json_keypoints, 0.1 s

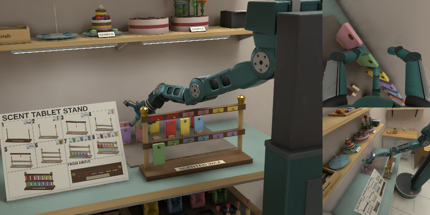R 796 225 93, 83 3 -56, 32 -85 42, 63, tips 0 -40 153, 35 20 153, -35 20 153. Base. Camera -935 697 667, 91 -31 -28, -33 -94 -3
{"arm": {"points": [696.1, 220.9, 160.3, 782.5, 260.4, 75.9, 808.9, 189.4, 111.0], "thumb": [0.0, -40.2, 152.7], "index": [34.7, 20.0, 152.8], "middle": [-34.5, 19.9, 152.8]}, "base": [0.0, 0.0, 0.000]}

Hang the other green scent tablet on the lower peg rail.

{"arm": {"points": [695.3, 221.2, 153.3, 784.2, 256.0, 72.1, 806.7, 194.4, 102.6], "thumb": [0.0, -34.2, 152.7], "index": [29.7, 17.1, 152.8], "middle": [-29.6, 17.0, 152.8]}}
